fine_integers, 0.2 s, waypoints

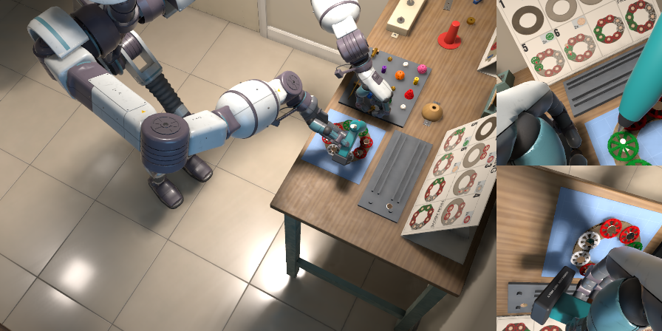R 773 250 145, 99 8 -12, -14 44 -89, 35, tips 25 48 154, 33 95 155, 5 112 154. L 729 453 40, 4 -16 -99, -96 -27 0, 3, tips 24 -40 134, 27 -73 136, 9 -55 82. Base. Camera 1204 -448 1476, -39 29 -88, 70 71 -8
77250,24957,14514,-9731,14512,-7613,3496,2507,4822,15391,3276,9545,15541,494,11172,15434,72899,45346,3971,24141,-18282,2026,339,2410,-4001,13367,2668,-7282,13613,853,-5478,8159,0,0,0

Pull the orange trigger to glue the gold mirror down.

77201,24888,14634,-9705,14472,-7630,2619,3022,7153,14453,3062,7275,15089,505,12414,15380,72869,45337,4003,24181,-18222,1986,0,2496,-4473,13183,2678,-6967,13467,854,-5527,8122,38,42,7
